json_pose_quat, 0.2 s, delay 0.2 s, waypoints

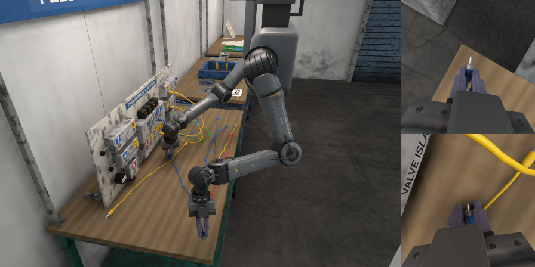R 505 48 20, 21 -31 -93, -83 -56 0, 23. L 188 591 69, -13 37 -92, 94 33 0, 14. Base. Camera 32 1247 871, 20 -85 -49, -97 -22 -2
{"right": {"position": [0.505, 0.048, 0.020], "rotation": [0.091, 0.867, -0.459, 0.171], "gripper": 0.023}, "left": {"position": [0.188, 0.591, 0.069], "rotation": [0.162, -0.568, -0.799, -0.116], "gripper": 0.014}, "base": [0.000, 0.000, 0.000]}

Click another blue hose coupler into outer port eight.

{"right": {"position": [0.499, 0.057, 0.016], "rotation": [0.089, 0.867, -0.459, 0.170]}, "left": {"position": [0.187, 0.591, 0.069], "rotation": [0.163, -0.564, -0.801, -0.116], "gripper": 0.000}, "base": [0.001, 0.000, 0.001]}
